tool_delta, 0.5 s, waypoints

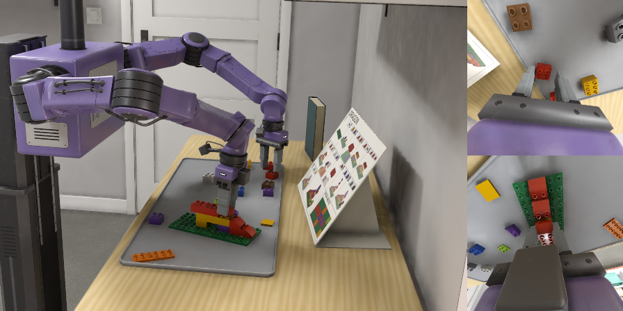R -1 579 1359, -9 99 4, -42 0 -91, 31. L 139 605 1776, 0 100 0, -76 0 65, 42. Base. Camera 655, 1 31 95, 100 -3 0

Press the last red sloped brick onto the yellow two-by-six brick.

R501500514500500500490 L500501501499500501500 B500500500
